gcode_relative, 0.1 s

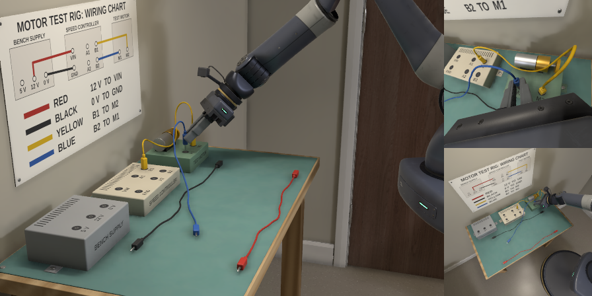R 645 -220 80, 72 6 -70, 8 -100 0, 11. Base. Camera 730 1176 524, -11 -94 -32, -99 12 -1

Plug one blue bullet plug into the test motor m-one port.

G91 G1 X-0.1 Y0.0 Z-1.8 A0.0 B0.0 C0.0 S0.0
